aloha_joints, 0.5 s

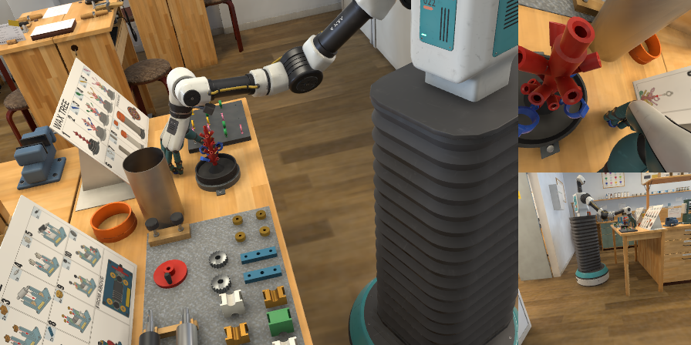R joints 27 33 72 30 -82 -29, 484 -500 883, -28 -24 -93, 91 24 -34, 95, tips 16 -8 124, 21 101 126, 4 102 125, -13 102 122, -28 101 104. Torso joints 413. Base. Camera 801 637 1657, -33 -72 -60, -84 52 -16
[0.473, 0.576, 1.254, 0.528, -1.433, -0.512, 0.99, 0.016, -0.008, 0.124, 0.021, 0.101, 0.126, 0.004, 0.102, 0.125, -0.013, 0.102, 0.122, -0.028, 0.101, 0.104, 0.413, 0.000, 0.000, 0.000]

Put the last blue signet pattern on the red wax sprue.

[0.475, 0.575, 1.253, 0.526, -1.437, -0.513, 0.98, 0.015, -0.008, 0.124, 0.020, 0.102, 0.125, 0.004, 0.102, 0.126, -0.013, 0.102, 0.122, -0.028, 0.102, 0.104, 0.413, 0.000, 0.000, 0.000]
